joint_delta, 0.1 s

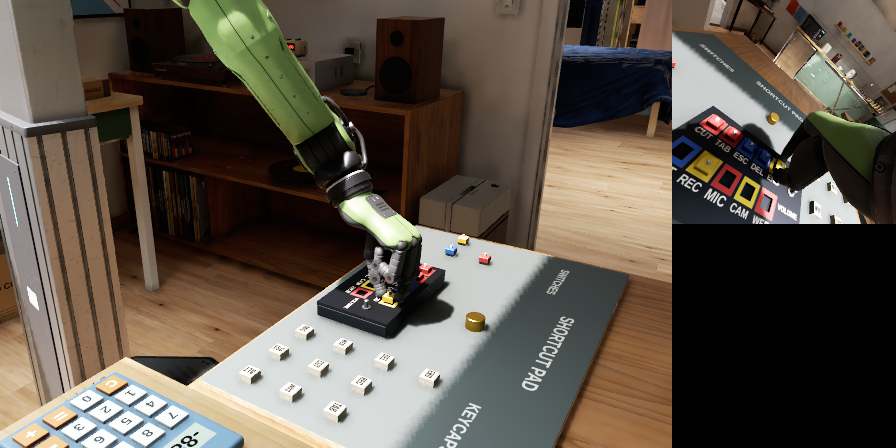R joints -50 55 84 -47 116, 115 -610 49, -10 -8 -99, 20 -98 6, 4, tips 15 33 124, 16 59 125, 7 45 64, -10 42 57. Torso joints 797. Base. Camera -452 -1083 445, 65 66 -37, 72 -70 0

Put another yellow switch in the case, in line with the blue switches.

R501500499501500496t501504499i500497499m500500500r500499501
